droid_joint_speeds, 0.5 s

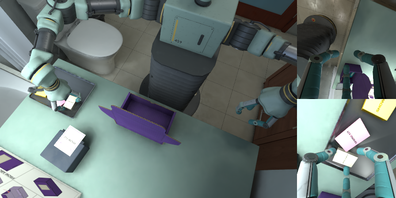R joints 110 51 -111 78 -110 106 -7, 549 -398 27, 0 0 -100, -100 5 0, 60, tips 0 -38 147, 33 19 147, -33 19 146. L joints 123 64 -88 115 -104 125 57, 381 291 181, 8 -18 -98, 73 68 -6, 44, tips 0 30 147, 26 -15 147, -26 -15 147. Torso joints 250. Base. Camera 702 17 745, -38 -11 -92, -37 93 4

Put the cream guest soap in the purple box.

[-0.04, -0.06, 0.02, -0.07, 0.01, -0.02, 0.01, 0.57, 0.000, 0.000, 0.000, 0.000, 0.000, 0.000, 0.000, 0.000, 0.000, 0.00, 0.00, 0.00, 0.00, 0.00, 0.00, 0.00, 0.69, 0.000, 0.000, 0.000, 0.000, 0.000, 0.000, 0.000, 0.000, 0.000, 0.000, 0.000, 0.000, 0.000]
